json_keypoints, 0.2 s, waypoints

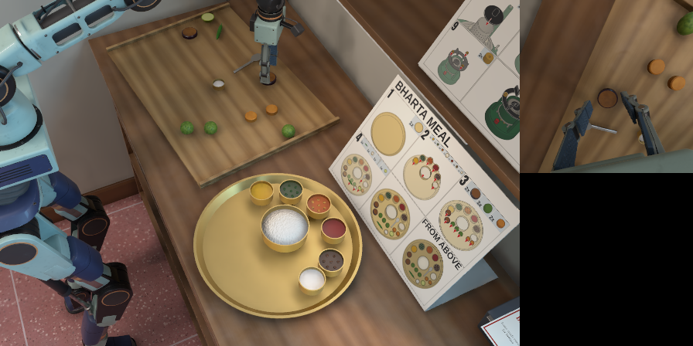R 704 95 53, -1 2 -100, -64 -77 -1, 65. Base. Camera 181 -1020 1151, 25 56 -79, 91 -41 -1
{"arm": {"points": [704.6, 93.0, 172.8, 731.4, 128.1, 53.4, 676.5, 62.8, 52.3]}, "base": [0.0, 0.0, 0.000]}

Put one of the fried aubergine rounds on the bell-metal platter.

{"arm": {"points": [704.4, 93.0, 156.8, 731.4, 128.1, 37.4, 676.5, 62.8, 36.3]}, "base": [0.1, 0.0, 0.000]}
